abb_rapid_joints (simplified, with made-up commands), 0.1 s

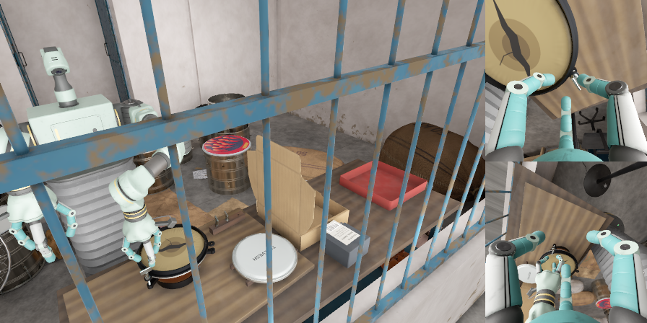R joints 109 20 -98 61 -116 121 5, 612 -164 366, 0 0 -100, -99 11 0, 74, tips 0 -45 146, 39 22 147, -39 22 147. L joints 88 10 -92 65 -125 106 22, 592 35 186, 0 1 -100, 100 0 0, 41, tips 0 29 147, 25 -14 147, -25 -14 146. Torso joints 385. Base. Camera 1303 -79 822, -74 49 -46, 57 82 -6
T_ROB_R: MoveAbsJ [108.9,20.5,-97.7,60.6,-116.0,120.8,4.8], v10, fine, tool0;
T_ROB_R: g_MoveTo 73.6;
T_ROB_R: Set_thumb [0.0,-44.9,146.4];
T_ROB_R: Set_index [38.8,22.3,146.7];
T_ROB_R: Set_middle [-38.8,22.3,146.7];
T_ROB_L: MoveAbsJ [88.4,9.6,-91.6,65.5,-124.7,106.3,22.1], v10, fine, tool0;
T_ROB_L: g_MoveTo 41.4;
T_ROB_L: Set_thumb [0.0,28.6,146.9];
T_ROB_L: Set_index [25.1,-14.3,146.5];
T_ROB_L: Set_middle [-24.7,-14.4,146.5];
Set_torso [384.7];
Set_base [0.0,0.0,0.0];

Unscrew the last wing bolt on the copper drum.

T_ROB_R: g_MoveTo 74.1;
T_ROB_R: Set_thumb [0.0,-44.6,146.4];
T_ROB_R: Set_index [38.8,22.9,146.7];
T_ROB_R: Set_middle [-38.8,22.9,146.7];
T_ROB_L: MoveAbsJ [88.2,7.0,-92.2,61.7,-124.1,105.5,18.3], v200, fine, tool0;
T_ROB_L: g_MoveTo 41.5;
T_ROB_L: Set_thumb [0.0,28.8,146.0];
T_ROB_L: Set_index [24.4,-14.0,146.4];
T_ROB_L: Set_middle [-24.9,-14.4,146.4];
Set_base [0.0,0.1,0.0];
